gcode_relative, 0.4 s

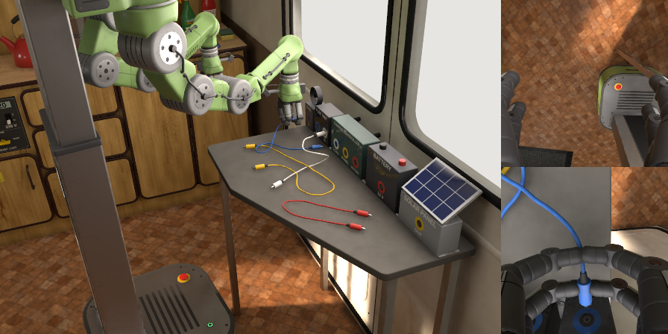R 564 60 36, -2 0 -100, 20 98 -1, 0, tips 18 -6 130, 18 4 130, -18 11 128, -18 -12 128. L 415 346 74, 0 0 -100, 0 -100 0, 126, tips 18 74 147, 18 -74 147, -18 -74 147, -18 74 147. Base. Camera -199 -1297 802, 35 78 -51, 90 -44 -6

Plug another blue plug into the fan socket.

T1 G91 G1 X10.7 Y-2.4 Z-0.9 A0.1 B-0.3 C1.1 S0.2
